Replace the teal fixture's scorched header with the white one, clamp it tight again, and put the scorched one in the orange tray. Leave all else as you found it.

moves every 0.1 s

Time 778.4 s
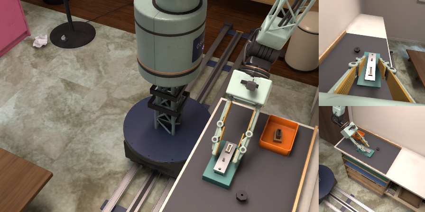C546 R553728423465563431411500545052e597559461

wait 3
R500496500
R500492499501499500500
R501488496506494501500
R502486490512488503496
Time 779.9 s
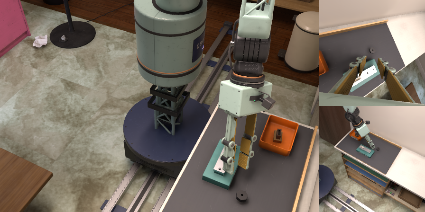C546 R558721407497591458422472444048e553529467

R503501482513457507500
R503501484511460507500
R502501485509463507500
R506501483509460508500
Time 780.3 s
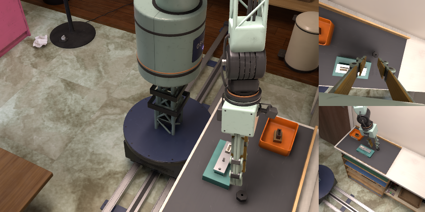C546 R558723401506597476471478407048e544531463

R508502481509454508500
R505507483510454508500
R504509485509458507500
R504508489507467505500
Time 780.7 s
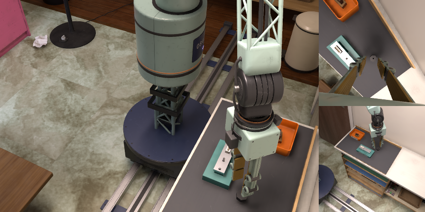C546 R561724393504600494538493408048e545538456

R501507493505478504500
R500506496502488502500
R501506497501494501500
R500504499
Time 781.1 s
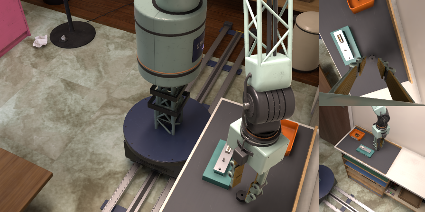C546 R561727391500600501559500419048e547543452

hold
R500500500
hold
hold
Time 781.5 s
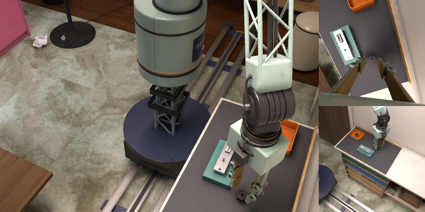C546 R561728391500600500559500419048e547543452

R500505500
R501510501
R501515501
R501515501
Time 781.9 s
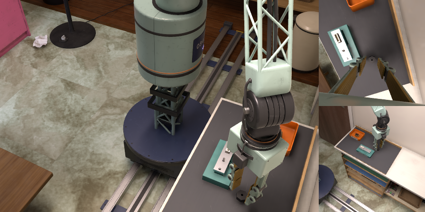C546 R562730391500600501559500419048e548546450

R501512500
R501508500
R500504500
hold
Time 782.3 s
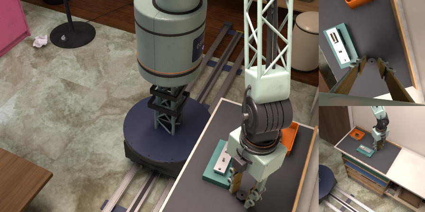C546 R562735391500600500559500419048e549548448

hold
R500500500499500500460
R500500500499500500460
R500500500500500500460
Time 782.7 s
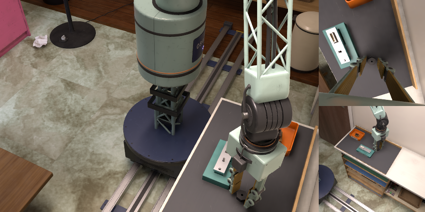C546 R562735391500600500559499419040e549548449

R500500500500500500460
R500500500500500500466
hold
hold
hold
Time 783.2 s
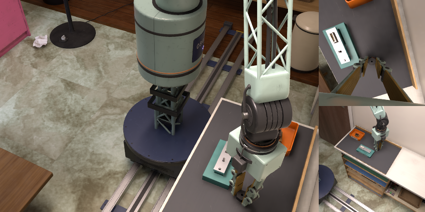C546 R562735391500600500559500419030e549548449

R500493501500498500500
R499485503500497500500
R496478509500493500500
R494477514501488500500
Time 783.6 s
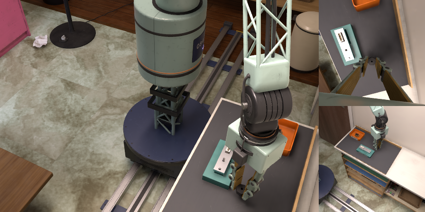C546 R561729394500600499565499424030e548543452

R493479518501484501500
R493484519501482501500
R493488519501482501500
R492489519501482500500
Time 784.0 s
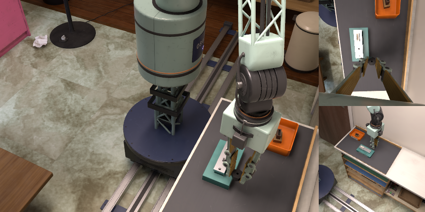C546 R558722402500600499583499444030e546535459

R492491520502482500500
R492492520501483500500
R492495519501483500500
R492495519501482501500
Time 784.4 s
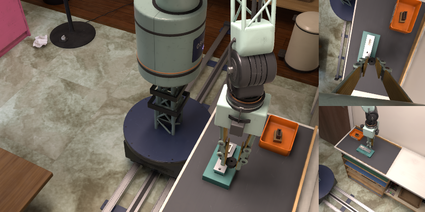C546 R554719410501600499595499468030e543530464

R493496519501483501500
R494497518501484500500
R495498514501488500500
R496500509501492500500
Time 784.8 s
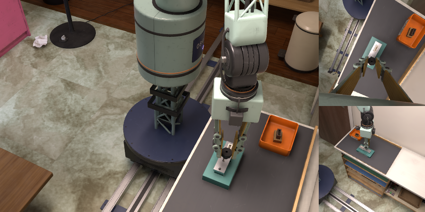C546 R552717417501600499599499488030e541526467

R498504504
R499506501
R500505500
hold
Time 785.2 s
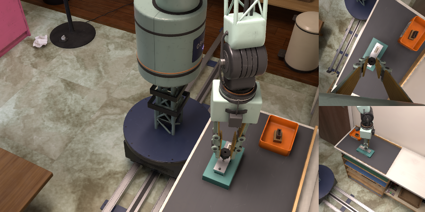C546 R551720418500600500600500491030e541527466

hold
hold
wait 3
R501500499
R501501499500499500500
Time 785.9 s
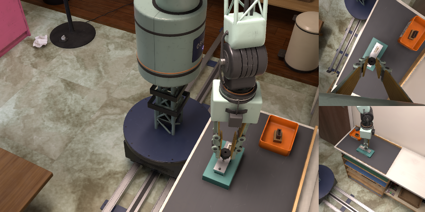C546 R551719418501600500600499491030e541527466

R500505500
R500508500
R500509500
R500507500
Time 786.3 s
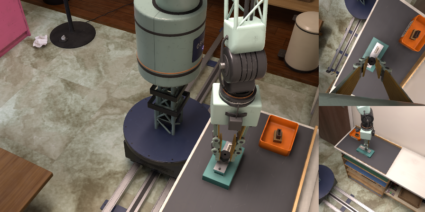C546 R551723418500600500600500492030e542529464

hold
hold
R500501500500517500500
R500501500500535500500
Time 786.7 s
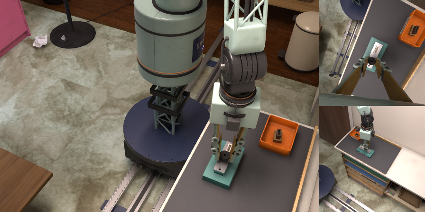C546 R551723418500600500597500475030e542530463

R500501500500541500500
R500501500500541500500
R500501500500541500500
R500501500500541500500
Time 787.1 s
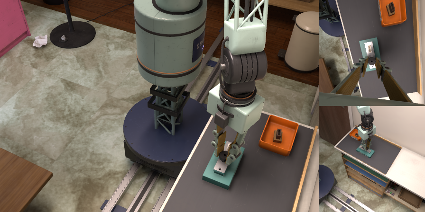C546 R551723418500600500570500429030e542530463

R500501500500541500500
R500501500500541500500
R500501500500541500500
R500501500500541500500
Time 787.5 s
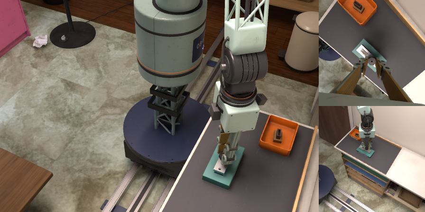C546 R551723418500600500516500401030e542530463

R500501500500541499500
R500501500500541500500
R500501500500541500500
R500501500500541499500
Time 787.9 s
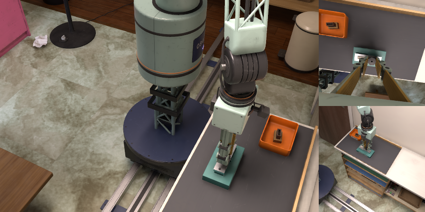C546 R551723418500600500449500414030e542530463

R500501500500541499500
R500501500500540500500
R500501500500540500500
R500501500500541500500
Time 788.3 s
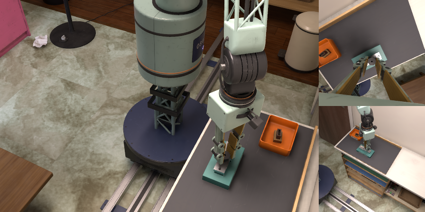C546 R551723418500600500409500459030e542530463

R500501500500541500500
R500501500500540500500
R500501500500540500500
R500501500500540500500
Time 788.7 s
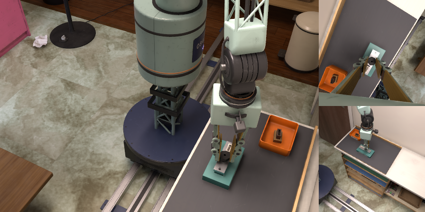C546 R551723418500600500402500519030e542530463

R500501500500540500500
R500501500500541500500
R500500500500540499500
R500500500500540500500
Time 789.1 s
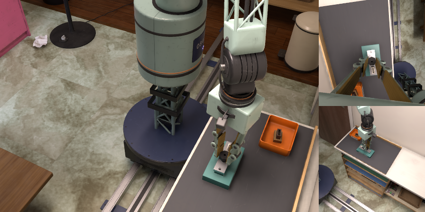C546 R551723418500600500430500572030e542530463

R500500500500540500500
R501500500499541500500
R501499500500541500500
R500499500500540499500
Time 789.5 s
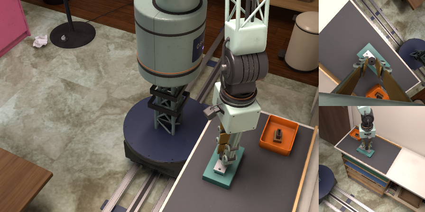C546 R551723418499600500477500597030e542530463

R500499500500540499500
R500499500500541500500
R501499500500541500500
R501498500500540500500
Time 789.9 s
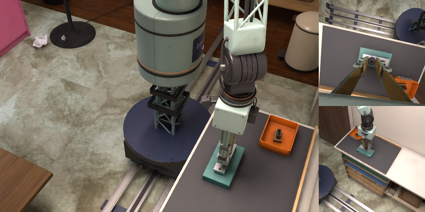C546 R551723418500600500545500589030e542530463

R501498500500540500500
R500498500500541499500
R500498500500541500500
R500497500500535500500
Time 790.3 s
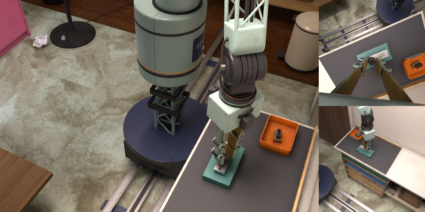C546 R551723418500600500584500554030e542530463

R501497500500520500500
hold
hold
R500497500500500500510
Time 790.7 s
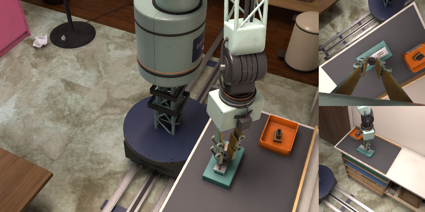C546 R551723418500600500592500538030e542530463

hold
hold
hold
R500501500500499500500
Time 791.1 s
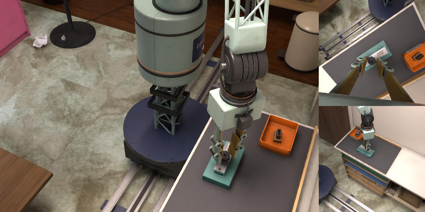C546 R551722418500600500592500538041e542529464

R500501500500488500500
R500501500500472500500
R500501500500462500500
R500500500500460500500
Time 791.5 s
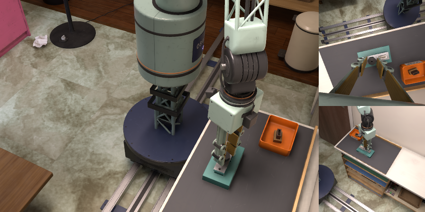C546 R551722418500600500568500573040e542529464

R500500500500460500500
R500500500500460500500
R500500501500460500500
R500500500500460500500
